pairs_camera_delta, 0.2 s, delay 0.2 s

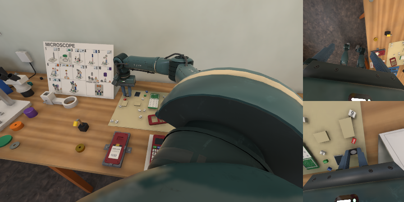R -145 -42 751, 1 73 68, -99 -8 10, 23. L -423 69 170, 0 73 68, 55 -57 61, 110. Base. Head -57 43. Camera 1286, 0 -73 -68

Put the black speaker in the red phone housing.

R: position x=+1 y=-8 z=-27 rotation rx=+0.0 ry=-0.3 rz=+0.3 grip=-6 | base forward=+0 left=+0 turn_left=+0.0 | head pan=+0.1 tilt=-0.1
